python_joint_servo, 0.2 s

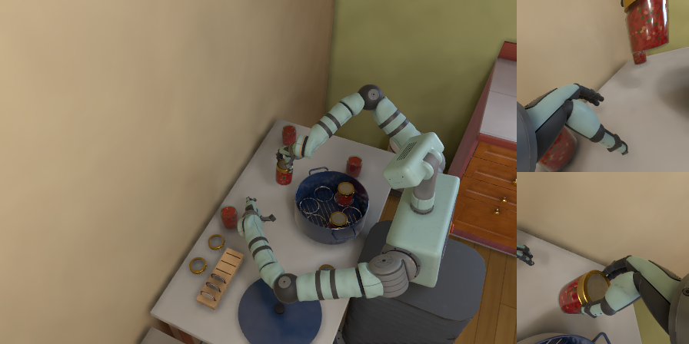R joints 128 48 -108 98 110 -90 133, 564 -108 1051, 1 1 -100, 87 -50 1, 57, tips 17 4 105, 17 75 105, 2 73 105. L joints 72 43 -64 74 117 -37 2, 617 33 897, -10 -50 -86, -76 60 -25, 80, tips 12 7 104, 18 -85 105, 3 -86 105. Torso joints 218. Base. Camera 105 937 2345, 32 -57 -76, -90 -44 -4
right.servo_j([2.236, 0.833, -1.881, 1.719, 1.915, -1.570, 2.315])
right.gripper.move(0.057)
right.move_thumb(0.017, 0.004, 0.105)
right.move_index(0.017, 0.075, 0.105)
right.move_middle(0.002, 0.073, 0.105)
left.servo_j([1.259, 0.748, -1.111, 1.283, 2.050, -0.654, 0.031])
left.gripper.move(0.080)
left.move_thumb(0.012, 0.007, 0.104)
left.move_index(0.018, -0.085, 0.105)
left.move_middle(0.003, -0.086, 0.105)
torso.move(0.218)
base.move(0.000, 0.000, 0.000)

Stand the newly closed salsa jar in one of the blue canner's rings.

right.servo_j([2.233, 1.067, -1.785, 1.986, 1.810, -1.472, 2.050])
right.gripper.move(0.042)
right.move_thumb(0.015, 0.030, 0.102)
right.move_index(0.017, 0.056, 0.104)
right.move_middle(0.003, 0.067, 0.105)
left.servo_j([1.273, 0.875, -1.115, 1.396, 1.976, -0.728, -0.110])
left.gripper.move(0.079)
left.move_thumb(0.013, 0.007, 0.104)
left.move_middle(0.003, -0.085, 0.105)
